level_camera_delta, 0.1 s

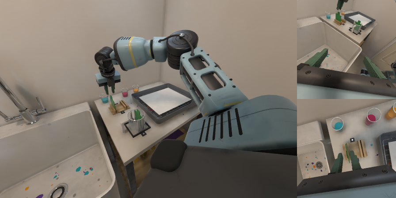R -225 267 517, -20 94 28, 81 0 58, 23. L -308 241 4, 34 50 80, 92 -1 -39, 110. Base. Head -58 32. Camera 406, 0 52 85, 100 0 0

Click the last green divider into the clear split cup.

R500514500500500500488 L500500500 E501500
